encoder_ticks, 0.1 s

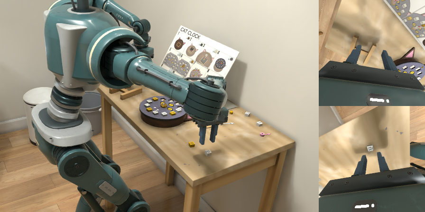R joints 88 81 -108 126 -102 74 -34, 329 -332 837, 0 1 -100, -99 15 0, 31. L joints 103 55 -116 124 -92 73 -88, 367 214 879, -1 0 -100, 42 -91 0, 60. Torso joints 365. Base. Camera -382 -1105 1519, 48 74 -47, 85 -53 4
3052,2964,816,3481,888,2886,1657,31,3218,2672,729,3455,1003,2881,1049,60,365,0,0,2048

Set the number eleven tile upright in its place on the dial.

3038,2980,810,3468,874,2867,1656,31,3218,2672,728,3455,1003,2881,1049,60,365,0,0,2048
